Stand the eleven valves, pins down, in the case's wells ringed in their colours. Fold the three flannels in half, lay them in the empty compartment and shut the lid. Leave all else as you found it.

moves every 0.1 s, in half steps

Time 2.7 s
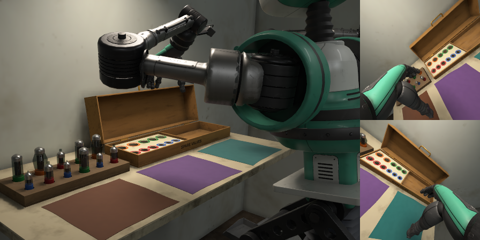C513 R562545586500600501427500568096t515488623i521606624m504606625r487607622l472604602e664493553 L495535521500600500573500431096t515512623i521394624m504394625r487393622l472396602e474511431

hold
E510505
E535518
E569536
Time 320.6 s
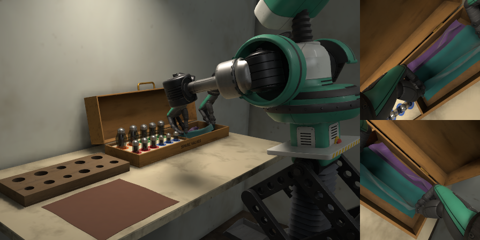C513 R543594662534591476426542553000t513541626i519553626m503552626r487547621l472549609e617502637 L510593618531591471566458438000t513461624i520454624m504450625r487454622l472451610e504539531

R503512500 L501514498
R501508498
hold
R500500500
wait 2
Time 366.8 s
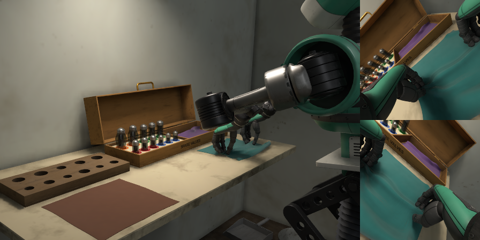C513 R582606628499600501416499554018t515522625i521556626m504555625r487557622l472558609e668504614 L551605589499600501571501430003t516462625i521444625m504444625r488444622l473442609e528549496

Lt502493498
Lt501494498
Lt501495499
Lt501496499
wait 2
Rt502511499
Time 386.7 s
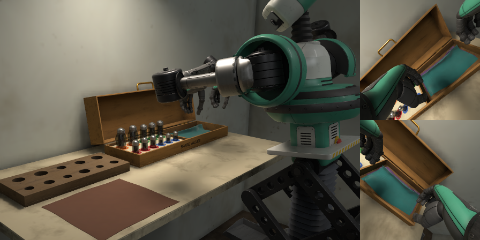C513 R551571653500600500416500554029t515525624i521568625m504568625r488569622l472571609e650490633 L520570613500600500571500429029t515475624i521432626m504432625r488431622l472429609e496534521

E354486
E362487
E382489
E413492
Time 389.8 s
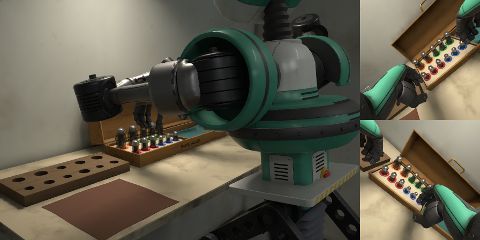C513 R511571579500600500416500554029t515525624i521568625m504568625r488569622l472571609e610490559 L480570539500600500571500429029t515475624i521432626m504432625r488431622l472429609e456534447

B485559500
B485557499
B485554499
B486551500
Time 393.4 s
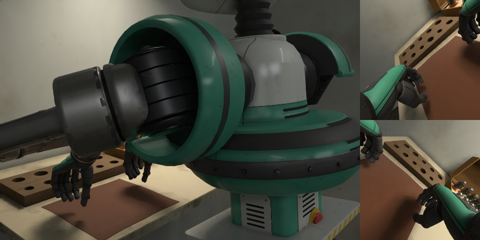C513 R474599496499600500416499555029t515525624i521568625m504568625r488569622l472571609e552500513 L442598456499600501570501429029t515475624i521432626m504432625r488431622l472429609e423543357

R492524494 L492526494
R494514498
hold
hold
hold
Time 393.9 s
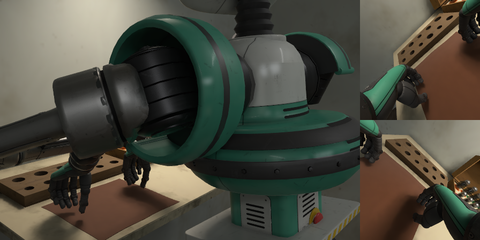C513 R473601496499600500416499555029t515525624i521568625m504568625r488569622l472571609e550502513 L441601455499600501570501429029t515475624i521432626m504432625r488431622l472429609e423543356

hold
R494504501 L494506501
R493506503 L493508500
hold
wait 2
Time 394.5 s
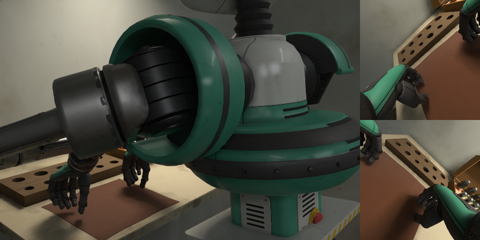C513 R473602496499600500416499555029t515525624i521568625m504568625r488569622l472571609e550503513 L441602455499600501570501429029t515475624i521432626m504432625r488431622l472429609e423544356

Lt498510500i500507500m500508500r500509500l500508500
Lt497520500i501507500m500507501r499507501l499508501
Li501507500m500507501r499508500l499508500
Li500507500m500507500r500507499l501506500
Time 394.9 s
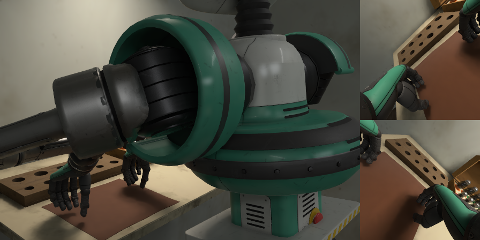C513 R473602496499600500416499555029t515525624i521568625m504568625r488569622l472571609e550503513 L441602455499600501570501429039t512493624i522439626m504440626r487439622l471438610e423544356

Li499506500
hold
hold
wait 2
Rt499490500i500493500m500492500r500494500l500493500
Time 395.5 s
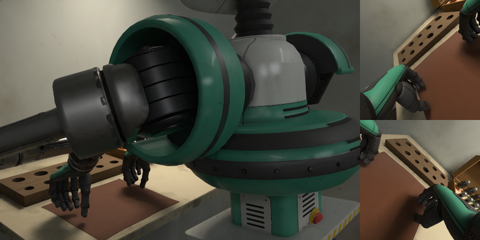C513 R473602496499600500416499555029t515525624i521568625m504568625r488569622l472571609e550503513 L441602455499600501570501429036t512495624i521444626m504444626r487444621l473441609e423544356

Rt497480500m500493501r499492501l499491500
Ri500493500m500493501r499492500l499491500
Ri500493500m500493500r500492499l501493500
Ri500494500m500494499
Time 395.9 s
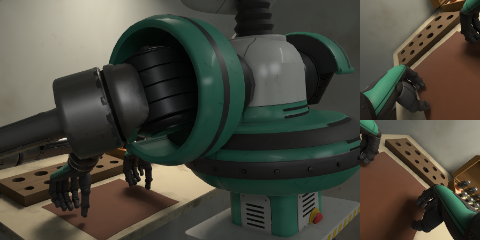C513 R473602496499600500416499555039t512506624i521560626m504559626r487560622l471560609e550503513 L441602455499600501570501429036t512495624i521444626m504444626r487444621l473441609e423544356

hold
hold
hold
hold
R494512501 L498512503
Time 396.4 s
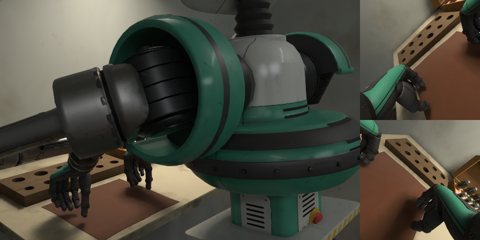C513 R473602496499600500416499555036t512505624i521556625m504556625r488557621l473558609e550503513 L441602455499600501570501429036t512495624i521444626m504444626r487444621l473441609e423544356

R493520503 L498520506
R495522504 L498522506
R496518502 L499518504
R497516500 L499516502
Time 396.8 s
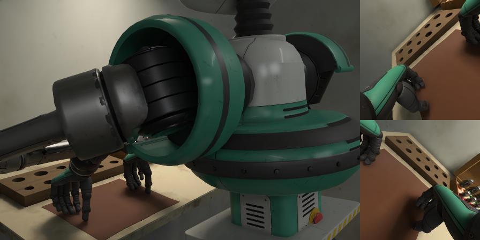C513 R472606496499600500416499555036t512505624i521556625m504556625r488557621l473558609e549505513 L441605456499600501570501429036t512495624i521444626m504444626r487444621l473441609e424545358

R496512499 L498514499
R497510500
R497510500
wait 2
Lt503476500
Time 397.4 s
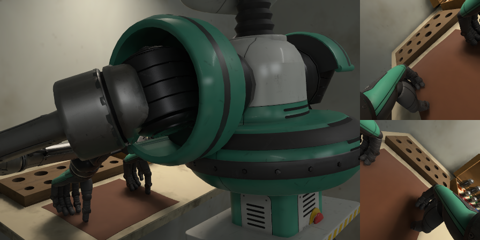C513 R472606496499600501416498555035t512504624i521555625m504555625r488557621l473558609e549506513 L441605456499600501570502429036t512495624i521445626m504444625r487444621l473441609e424546358

hold
hold
Lt504478498
Lt506473496
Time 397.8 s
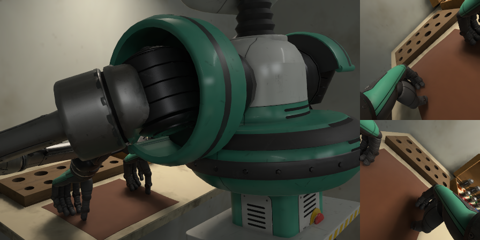C513 R472606496498600501416498555035t512505624i521555625m504555625r488557621l473558609e549506513 L442605456500600501570501429022t513480625i521444626m504444626r487444621l473441609e424545358

Lt506471493
Lt506475492
Lt500501500
L496510499t498509502
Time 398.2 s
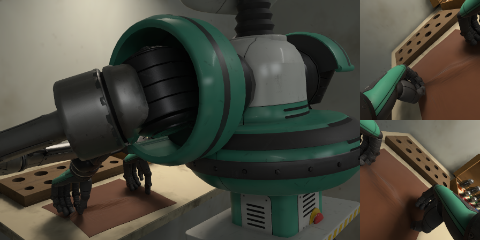C513 R472606496499600501416498555035t512505624i521555625m504555625r488557621l473558609e549506514 L441605456499600501570501429000t518459622i521444626m504445625r487444621l473441609e424546358

Lt497511503
Lt498509502
hold
Rt503518500
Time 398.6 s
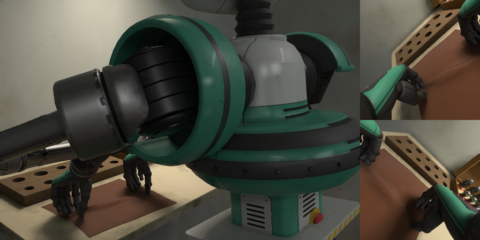C513 R472606496499600501416498555035t512505624i521555625m504555625r488557621l473558609e549506514 L441605456499600501570502429008t516468624i521445626m504445625r487444621l473441609e424546358

Rt504524500
hold
hold
hold
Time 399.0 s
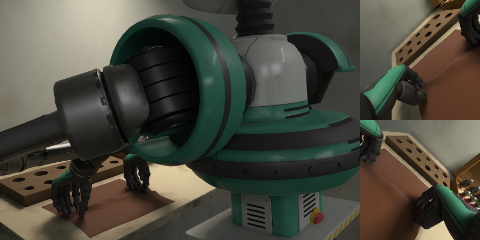C513 R473606496499600500416499555022t514519625i521556626m504556625r488557621l473558609e549505513 L441605456499600502570502429009t516468624i521445626m504445625r487444621l473441609e424546358

hold
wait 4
Rt502516500
Rt502518499
Rt503520498
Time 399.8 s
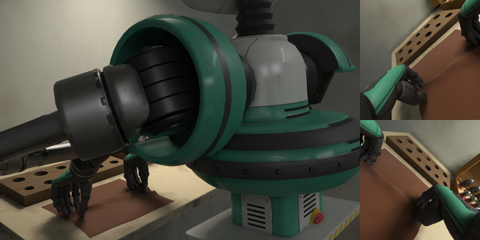C513 R473605496500600500416500555018t513523626i521556626m504556625r488557621l473558609e549505513 L441605456499600502570502429010t516469624i521444626m504445625r487444621l473441609e424546358

Rt504521497
hold
hold
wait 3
Lt501488499
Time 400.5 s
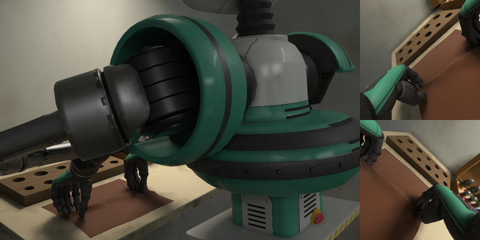C513 R473605496500600500416500555013t514527627i521556626m504556625r488557621l473558609e549505513 L441605456499600502570502429010t516469624i521444626m504445625r487444621l473441609e424546358

hold
hold
hold
hold
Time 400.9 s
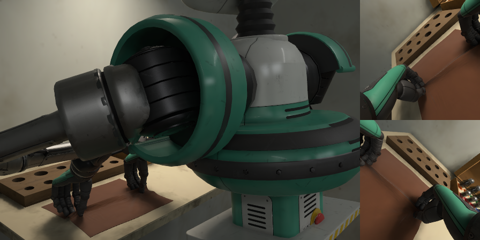C513 R473605496500600500416500555012t514529627i521556626m504556625r488557621l473558609e549505513 L442605456499600501570502429001t516461624i521444626m504445625r487444621l473441609e424546358

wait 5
R491512506
hold
R491510506
hold
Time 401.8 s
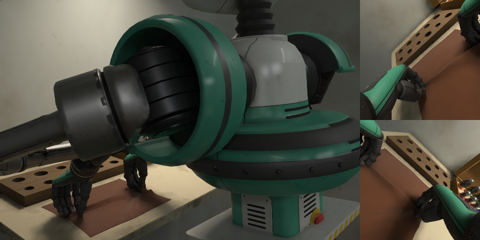C513 R473606496499600500416499555004t515536625i521556625m504555625r488557621l473558609e549505513 L442605456499600501570502429001t516461624i521444626m504445625r487444621l473441609e424546358

hold
hold
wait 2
Rt499502499i500495500m500495500r500495500l500495500 Lt499501500i500506500m500505500r500504500l500506500
Le498498520
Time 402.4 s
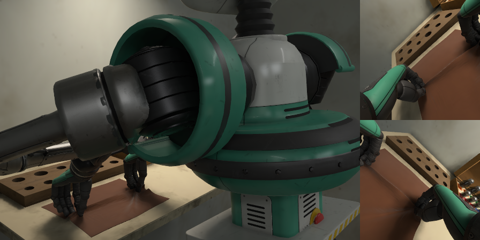C513 R472606496499600501416499555000t515538625i521554626m504553626r487554622l472555610e549505513 L441605456499600502570502429001t516463625i521446626m504447626r487446621l472445610e424546358

R495506504i500494499m500495500r500495500l500494500 Li500507499m500505500r500505500l500506500
Rt500501500i500494499m500494500r500495500l500495500 L497510498i500503499m500503500r500505500l500505500
Rt500505499i499497499m500499499r500495500 Lt500492498i500506498m500501499r500505500
Rt501513496i499494498m500497498 Lt500485495i499510496m501503498
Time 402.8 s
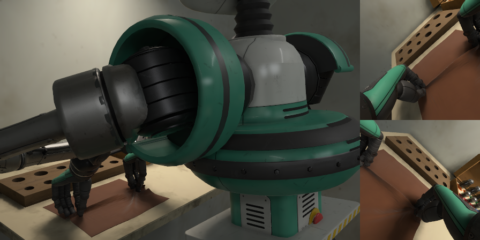C513 R472605496499600501416499555000t515536625i521551626m504551626r487548622l472550610e549505514 L441605456499600501570501429000t516463625i521449626m504450625r487452622l472450610e424545358

Rt501520493i499491496m501496497 Lt501481493i499512495m501504497
Rt502520493i499489496m501495498
L496508499
hold
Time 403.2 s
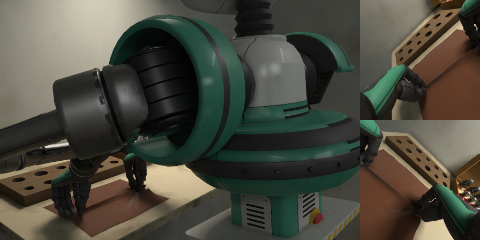C513 R472605496499600501416499555000t515537625i522550626m504550625r487547622l472549609e549505513 L441605456499600501570502429000t517461624i522449626m505451624r487453621l472451610e424545358

Rt502520493 L497506500
hold
Rm500495497 L498504499
Rt502521492
R496506502
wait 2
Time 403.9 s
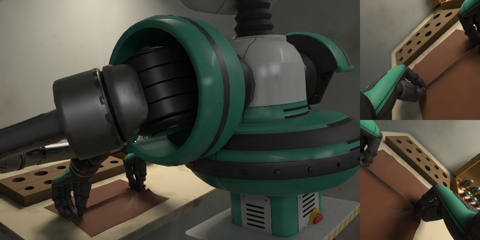C513 R472605496499600500416499555000t515537625i522550626m504550625r487547622l472549609e549505513 L441605456499600501570501429000t517461624i522448626m505451624r487453621l472451610e424545358

R497500500 L496500502
R497494500 L496494502
R496492502 L497490500
R496490502 L497490498
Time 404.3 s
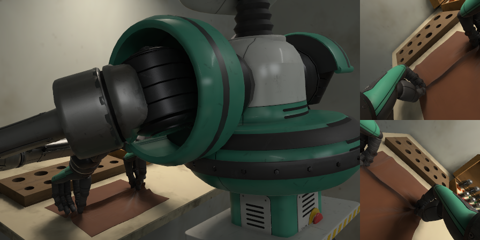C513 R472604496499600501416499555000t515537625i522550626m504550625r487547622l472549609e549504513 L441603456499600501570501429000t517461624i522448626m505451624r487453621l472451610e423544358

R497490500 L496492499
R497488500 L496492499
R496484502 L497488500
R496480502 L497482500
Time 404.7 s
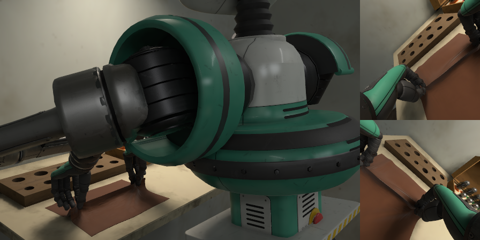C513 R472600496499600500416499555000t515537625i522550626m504550625r487547622l472549609e550502513 L441600456499600501570501429000t517461624i522448626m505451624r487453621l472451610e423543357

R497480500 L497478500
R497478500 L497478500
R497478500 L497478500
R496478502 L497480500
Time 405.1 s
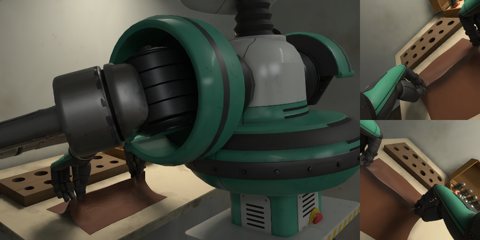C513 R472595496499600500416499555000t515538625i522550626m504550625r487547622l472549609e552499513 L441595456499600501570501429000t517461624i522448626m505451624r487453621l472451610e423541357

R496482502 L496482499
R496486502 L496486499
R497492500
hold
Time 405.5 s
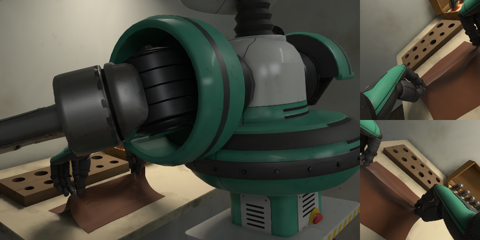C513 R472591496499600500416499555000t515538625i522550626m504550625r487547622l472549609e553496512 L441592456499600501570501429000t517461624i522448626m505451624r487453621l472451610e422540357

hold
hold
R496494502 L497492500
R496482502 L497480500
R496470502 L497470500
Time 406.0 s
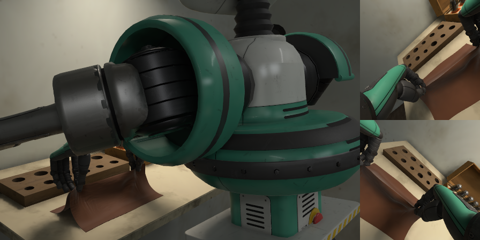C513 R472589496499600500416499555000t515538625i522550626m504550625r487547622l472549609e554495512 L441588456499600501570501429000t517461624i522448626m505451624r487453621l472451610e422539357

R497466500 L497466500498498499500e494484525
R496462502 L496462499e493482527
R496462502500498500500 L496462499e494484525
R497464500 L496464499499500502500e496488527
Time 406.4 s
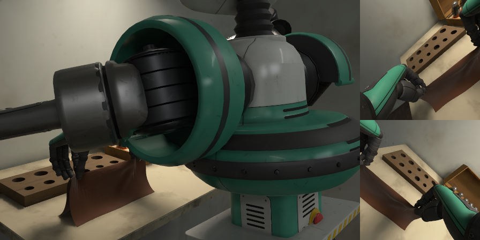C513 R473580496499600500416499554000t515538625i522550626m504550625r487547622l472549609e557490511 L441580456499600500571501429000t517461624i522448626m505451624r487453621l472451610e421536358

R496462502 L496464502e496486529
R497464505e554498504 L498464503e496486534
R500464507498500499500e562512509 L501466506498498499500
R504468515e567512509 L504466512
